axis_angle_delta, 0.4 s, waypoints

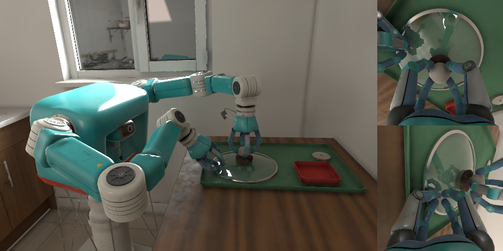R 491 -35 27, 60 33 -73, 77 -49 41, 12, tips 0 -13 123, 13 0 123, 0 13 123, -13 0 123. L 569 14 60, 0 1 -100, -26 97 1, 34, tips 0 23 122, 23 0 122, 0 -24 123, -24 0 122. Base. Camera 640 -792 433, -29 90 -33, 95 30 -4

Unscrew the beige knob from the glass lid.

right position: 0.1 0.0 -0.9; rotation: 0.12 0.97 0.21 0.6; gripper: 2.3; thumb: 0.0 -1.0 0.4; index: 0.0 0.0 0.0; middle: 0.0 0.0 0.0; ring: -1.2 0.0 0.4
left position: 0.0 -0.1 0.1; rotation: 0.00 0.00 -1.00 26.1; gripper: 4.2; thumb: 0.0 0.4 0.0; index: 0.4 0.0 0.0; middle: 0.0 -0.4 0.0; ring: -0.3 0.0 0.0
base: 0.0 0.0 0.0
